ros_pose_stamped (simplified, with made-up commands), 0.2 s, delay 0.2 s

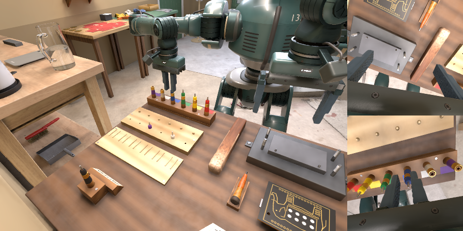R 308 -312 111, 0 1 -100, -22 -98 -1, 20. L 478 42 201, 0 0 -100, 0 -100 0, 110. Base. Camera 870 -54 455, -72 -32 -61, -37 93 -5
right_pose: {position: {x: 0.3082, y: -0.3122, z: 0.1105}, orientation: {x: -0.994, y: 0.109, z: -0.001, w: 0.003}}
right_gripper: {position: 0.0203}
left_pose: {position: {x: 0.4784, y: 0.0421, z: 0.2007}, orientation: {x: -1.000, y: 0.000, z: 0.000, w: 0.000}}
left_gripper: {position: 0.1100}
base: {forward: 0.0000, left: 0.0000, turn_left: 0.000}

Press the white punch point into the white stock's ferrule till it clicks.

right_pose: {position: {x: 0.3878, y: -0.2814, z: 0.0960}, orientation: {x: -0.994, y: 0.109, z: -0.002, w: 0.003}}
left_pose: {position: {x: 0.4784, y: 0.0424, z: 0.1997}, orientation: {x: -1.000, y: 0.000, z: 0.000, w: 0.000}}
